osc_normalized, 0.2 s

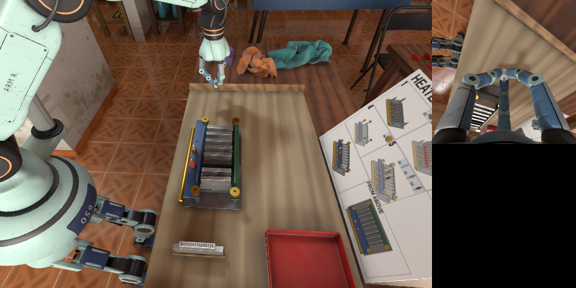R 438 389 133, 0 -1 -100, 100 -1 0, 10, tips 0 -13 147, 12 7 147, -10 6 146. Base. Camera 488 -250 566, -6 63 -77, 100 5 -3

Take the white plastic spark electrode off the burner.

[0.041, 0.186, -0.172, 0.000, 0.005, 0.013, 1.00, 0.000, -0.008, 0.001, 0.000, 0.000, 0.000, 0.000, 0.000, 0.000, 0.000, 0.000, 0.000]
